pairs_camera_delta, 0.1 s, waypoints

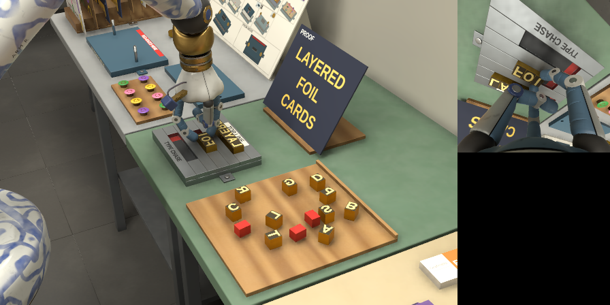R -48 -35 1265, 7 84 54, -44 -46 77, 29, tips 0 29 103, 18 11 146, -16 10 146. Base. Camera 689, -4 -84 -54

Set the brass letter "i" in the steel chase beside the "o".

position x=+1 y=+0 z=+0 rotation rx=+0.2 ry=-0.2 rz=+0.4 grip=+7 thumb thumb_x=+0 thumb_y=-1 thumb_z=+0 index index_x=+4 index_y=+2 index_z=+1 middle middle_x=-6 middle_y=+3 middle_z=+0 | base forward=+0 left=+1 turn_left=+0.0
